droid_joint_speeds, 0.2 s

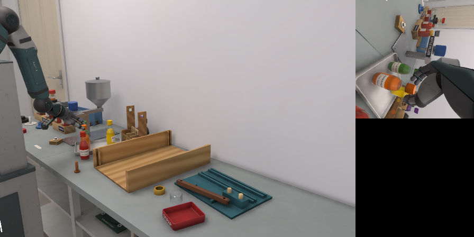R joints 79 31 136 -46 -63, 133 -505 134, -42 -64 -64, 83 -55 0, 39, tips 15 20 125, 24 74 125, 7 74 126. Torso joints 642. Base. Camera -1130 279 555, 62 -74 -26, -77 -64 0

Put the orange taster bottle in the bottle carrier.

[0.01, 0.02, -0.02, -0.01, 0.00, 0.59, 0.000, 0.000, 0.000, 0.000, 0.000, 0.000, 0.000, 0.000, 0.000, 0.000, 0.000, 0.000, 0.00]
